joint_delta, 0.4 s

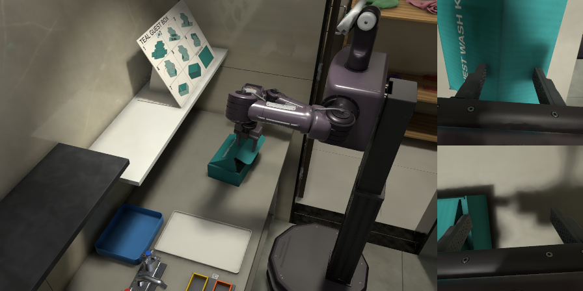R joints 2 -5 5 100 -20 -85 19, 512 -188 86, 29 10 -95, -6 -99 -12, 110. L joints 98 13 -115 101 -65 -2 83, 423 16 160, 8 -1 -100, -99 8 -8, 64. Torso joints 829. Base. Camera 52 1225 1276, 29 -69 -66, -93 -37 -2

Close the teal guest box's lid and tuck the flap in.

R504541456479521508528501 L486483478515526391529499 T499 B500500500
